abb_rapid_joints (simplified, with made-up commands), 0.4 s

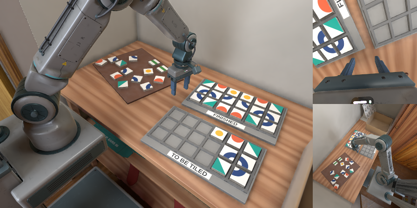R joints 36 36 20 102 -17 45 -83, 540 -183 893, -1 0 -100, -97 25 1, 60. Torso joints 507. Base. Camera -75 -561 1456, 57 47 -67, 64 -77 0
MoveAbsJ [35.8,36.5,20.2,102.1,-17.3,44.8,-82.6], v10, fine, tool0;
g_MoveTo 60.0;
Set_torso [506.8];
Set_base [0.0,0.0,0.0];

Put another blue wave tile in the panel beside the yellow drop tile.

MoveAbsJ [23.2,36.5,18.6,101.3,-15.8,45.2,-65.4], v300, fine, tool0;
